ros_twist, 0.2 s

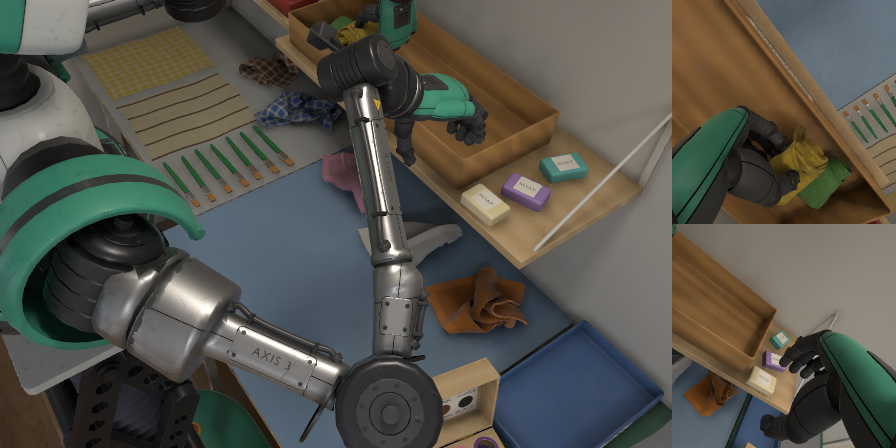R 440 -202 540, 18 -1 -98, 98 0 18, 60, tips 15 9 124, 21 84 125, 4 84 125, -13 85 121, -27 87 109. L 594 159 459, 3 83 -56, -3 56 83, 15, tips 16 -32 124, 21 -62 125, 4 -63 125, -12 -57 122, -27 -60 110. Base. Camera -26 -653 1092, 38 55 -75, 83 -56 1

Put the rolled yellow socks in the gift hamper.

right_twist: {linear: {x: 0.000, y: 0.000, z: 0.000}, angular: {x: 0.00, y: 0.00, z: 0.00}}
right_gripper: {position: 0.060}
right_thumb: {thumb_x: 0.000, thumb_y: 0.000, thumb_z: 0.000}
right_index: {index_x: 0.000, index_y: 0.000, index_z: 0.000}
right_middle: {middle_x: 0.000, middle_y: 0.000, middle_z: 0.000}
right_ring: {ring_x: 0.000, ring_y: 0.000, ring_z: 0.000}
right_little: {little_x: 0.000, little_y: 0.000, little_z: 0.000}
left_twist: {linear: {x: 0.002, y: -0.001, z: -0.065}, angular: {x: 0.02, y: 0.00, z: 0.01}}
left_gripper: {position: 0.000}
left_thumb: {thumb_x: 0.000, thumb_y: 0.000, thumb_z: 0.000}
left_index: {index_x: 0.000, index_y: 0.000, index_z: 0.000}
left_middle: {middle_x: 0.000, middle_y: 0.000, middle_z: 0.000}
left_ring: {ring_x: 0.000, ring_y: 0.000, ring_z: 0.000}
left_little: {little_x: 0.000, little_y: 0.000, little_z: 0.000}
cmd_vel: {linear: {x: 0.000, y: 0.000}, angular: {z: 0.00}}
